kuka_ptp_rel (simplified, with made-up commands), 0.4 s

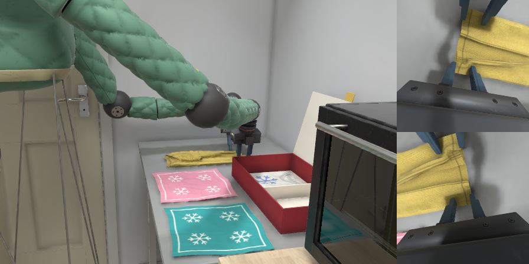R joints 49 2 -71 60 52 -73 -32, 808 190 25, 1 17 -99, 99 -10 0, 32. L joints 24 18 -12 73 40 -93 -89, 819 302 25, -3 -32 -95, -100 9 0, 32. Torso joints 938. Base. Camera 199 -1071 506, 30 92 -26, 95 -31 1

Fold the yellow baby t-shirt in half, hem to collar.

R: PTP_REL {A1 -0.24, A2 -0.41, A3 -0.04, A4 -1.05, A5 -0.12, A6 0.61, A7 -0.46}
L: PTP_REL {A1 0.01, A2 -0.10, A3 -0.14, A4 -0.83, A5 -0.05, A6 0.69, A7 -0.38}
